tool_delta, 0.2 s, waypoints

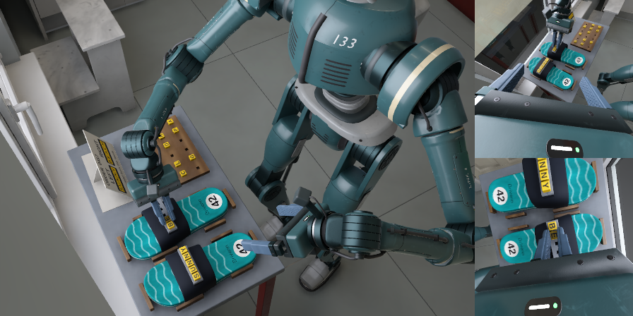R -161 1087 567, 24 88 -40, -86 0 -51, 14. L 65 885 441, -70 62 35, 61 26 75, 110. Base. Camera 1179, 1 83 56, 100 -1 0

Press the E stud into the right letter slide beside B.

R501500497500500500486 L500499500 B500500500
